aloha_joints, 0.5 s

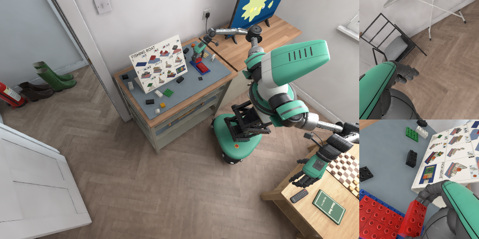R joints 90 119 -75 109 116 -57 -33, 389 -524 94, 1 0 -100, 95 32 1, 59, tips 15 9 124, 24 83 126, 6 83 125, -10 43 56, -22 42 51. L joints 95 145 -43 131 104 -83 33, 245 500 265, 0 1 -100, -77 -64 0, 96, tips 15 12 123, 21 -106 124, 4 -106 125, -13 -107 122, -28 -104 102. Torso joints 146. Base. Camera 865 476 1054, -16 -44 -88, -96 26 4
[1.657, 2.530, -0.747, 2.283, 1.820, -1.450, 0.581, 1.00, 0.015, 0.012, 0.123, 0.021, -0.106, 0.124, 0.004, -0.106, 0.125, -0.013, -0.107, 0.122, -0.028, -0.104, 0.102, 1.574, 2.075, -1.313, 1.905, 2.033, -0.987, -0.581, 0.61, 0.015, 0.009, 0.124, 0.024, 0.083, 0.126, 0.006, 0.083, 0.125, -0.010, 0.043, 0.056, -0.022, 0.042, 0.051, 0.146, 0.000, 0.000, 0.000]

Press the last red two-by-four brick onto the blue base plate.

[1.658, 2.531, -0.747, 2.283, 1.820, -1.450, 0.580, 1.00, 0.015, 0.012, 0.123, 0.021, -0.106, 0.124, 0.004, -0.106, 0.125, -0.013, -0.107, 0.122, -0.028, -0.104, 0.102, 1.588, 2.106, -1.372, 1.862, 2.076, -0.993, -0.696, 0.46, 0.016, 0.023, 0.123, 0.024, 0.075, 0.125, 0.006, 0.077, 0.124, -0.010, 0.042, 0.057, -0.021, 0.041, 0.051, 0.146, 0.000, 0.000, 0.000]
